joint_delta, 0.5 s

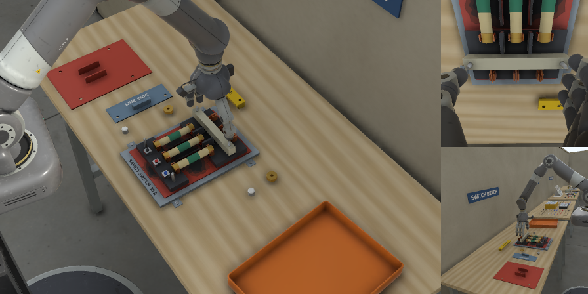R joints -5 43 5 103 -17 40 -92, 600 87 975, 0 0 -100, -10 100 0, 140, tips 0 -81 176, 30 83 178, 0 82 178, -30 83 178. Torso joints 909. Base. Camera 136 -1093 2293, 25 61 -75, 91 -42 -4

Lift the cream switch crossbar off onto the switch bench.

R477502469494553510629469t500510500i500477500m500477500r500478500 B500500500
